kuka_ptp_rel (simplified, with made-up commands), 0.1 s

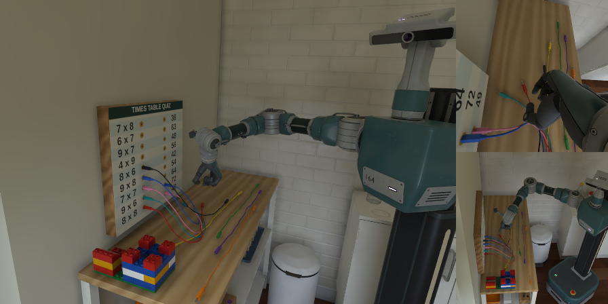R joints 88 66 -96 94 -107 98 3, 521 -417 108, 44 -6 -89, -78 -52 -35, 10, tips 17 29 106, 18 65 108, 6 43 74, -10 40 66, -22 39 59. Torso joints 590. Base. Camera 667 543 511, -24 -93 -26, -97 24 5

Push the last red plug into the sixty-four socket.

PTP_REL {A1 -1.44, A2 -2.35, A3 -0.96, A4 -3.20, A5 1.03, A6 2.40, A7 1.17}
GRIP(10.7)
